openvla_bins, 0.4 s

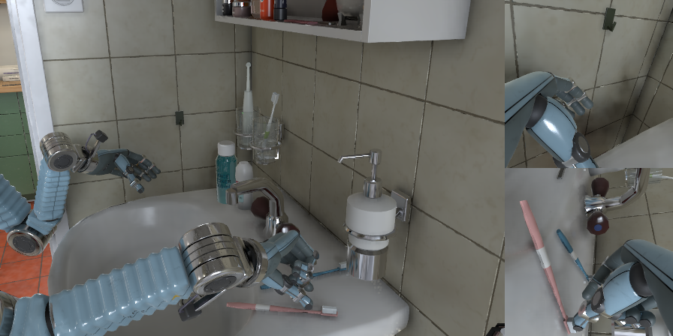R 85 200 744, 66 73 16, 16 -34 92, 7, tips 16 67 129, 16 110 127, 7 70 82, -9 63 71, -21 61 62. L -276 30 1199, 72 67 15, -7 29 -95, 108, tips 16 -23 126, 25 -155 127, 7 -155 127, -11 -156 122, -28 -156 103. Camera 616, 0 -94 -35

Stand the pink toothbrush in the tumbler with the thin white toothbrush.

148 128 124 131 121 144 12 128 127 127 128 128 128 128 128 128 128 128 128 128 128 128 128 128 128 128 128 128 255 128 128 128 128 128 128 128 128 128 128 128 128 128 128 128
